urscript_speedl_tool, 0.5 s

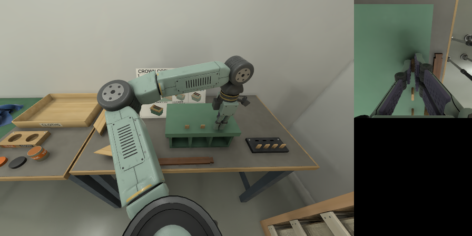R 185 397 375, 0 100 1, 2 1 -100, 5. Base. Camera 1351, 0 69 73, 100 0 0

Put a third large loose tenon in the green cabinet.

speedl(in_tool([0.000, 0.000, -0.019, 0.01, 0.01, 0.00]), a=5)
rq_move(215)
set_base([0.000, 0.000, 0.000])
